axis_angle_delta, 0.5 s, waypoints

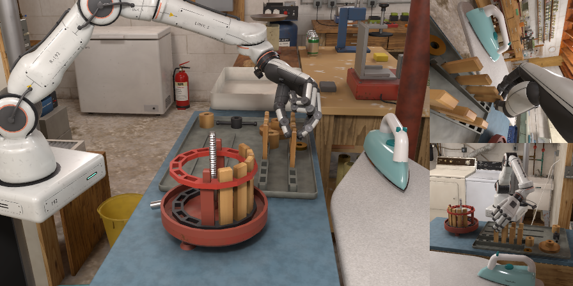R 743 255 128, 11 -60 -79, 99 17 1, 10, tips 21 49 177, 33 81 178, 9 80 178, -14 57 93, -30 56 84. Base. Camera 941 -816 538, -34 86 -38, 93 36 -2

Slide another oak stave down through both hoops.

position: 0.0 0.0 0.0; gripper: 0.0; thumb: 0.1 0.5 -0.2; index: 0.0 -0.5 0.0; middle: 0.0 -0.1 -0.2; ring: 0.0 0.0 -0.1; little: 0.1 0.0 -0.1
base: 0.0 0.0 0.0
